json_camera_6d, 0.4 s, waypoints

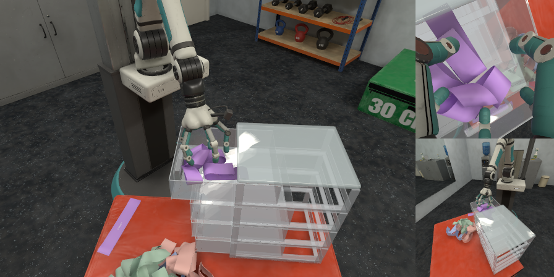R -4 44 864, 19 93 31, -97 22 -5, 106, tips 0 -61 147, 57 -19 147, 36 49 146, -36 49 147, -58 -19 147. Camera 1464, 0 -76 -65
{"arm": {"position": [-0.004, 0.044, 0.864], "rotation": [0.115, 0.289, -0.951, -0.974, 0.220, -0.051], "gripper": 0.106, "thumb": [0.000, -0.061, 0.147], "index": [0.057, -0.019, 0.147], "middle": [0.036, 0.049, 0.146], "ring": [-0.036, 0.049, 0.147], "little": [-0.058, -0.019, 0.147]}}

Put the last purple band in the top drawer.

{"arm": {"position": [-0.008, -0.003, 0.833], "rotation": [0.084, 0.170, -0.982, -0.964, 0.263, -0.037], "gripper": 0.106, "thumb": [0.000, -0.061, 0.147], "index": [0.057, -0.019, 0.147], "middle": [0.036, 0.049, 0.147], "ring": [-0.036, 0.049, 0.147], "little": [-0.058, -0.019, 0.147]}}
